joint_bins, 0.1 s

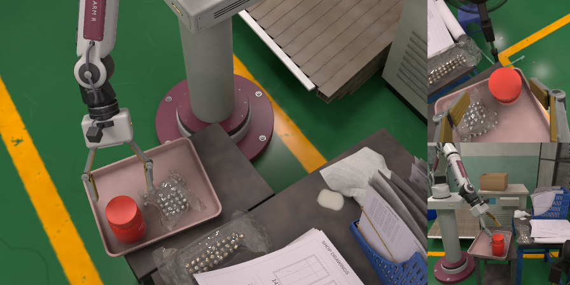R joints -39 49 92 -103 -17 -100, 525 509 126, 24 57 -79, 92 -39 0, 110. Camera 613 1122 1233, -25 -46 -85, -84 54 -5

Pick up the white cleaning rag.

122 125 134 138 129 119 196
